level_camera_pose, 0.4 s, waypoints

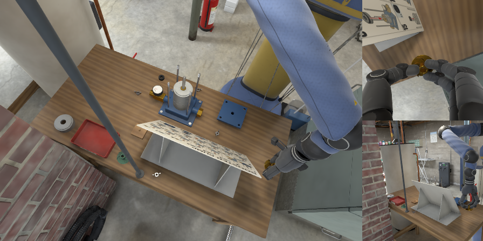R 397 788 175, -1 100 0, 77 1 64, 8, tips 0 -18 158, 15 14 161, -15 12 160. Base. Camera 900, 5 91 42, 100 -6 0
R599697294499600500577501564008t500500500i500500500m500500500 B500500500

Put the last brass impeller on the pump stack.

R596662315499600502568499573000t500504498i500495497m500496498
